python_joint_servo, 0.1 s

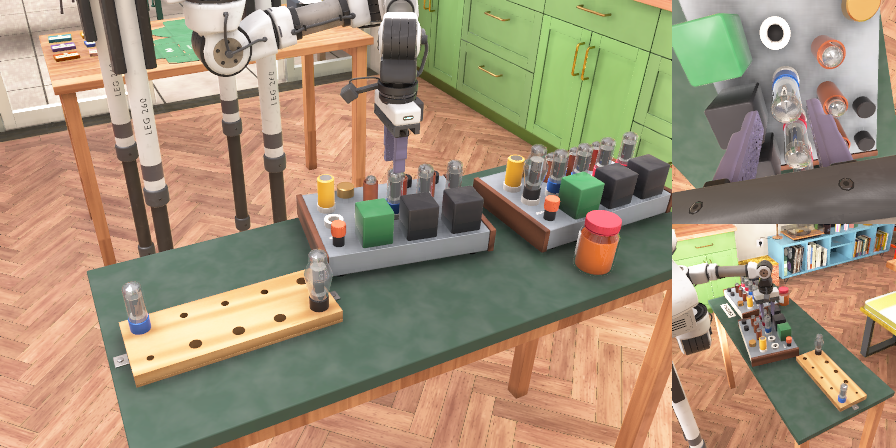R joints -82 99 82 117 78 92 69, 634 162 176, 0 0 -100, -96 26 0, 39. Torso joints 632. Base. Camera 1504 -473 729, -73 42 -54, 51 86 -1
arm.servo_j([-1.432, 1.735, 1.434, 2.046, 1.361, 1.613, 1.209])
arm.gripper.move(0.039)
torso.move(0.632)
base.move(0.000, 0.000, 0.000)

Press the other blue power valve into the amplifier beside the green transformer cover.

arm.servo_j([-1.386, 1.798, 1.352, 2.035, 1.267, 1.658, 1.152])
arm.gripper.move(0.047)
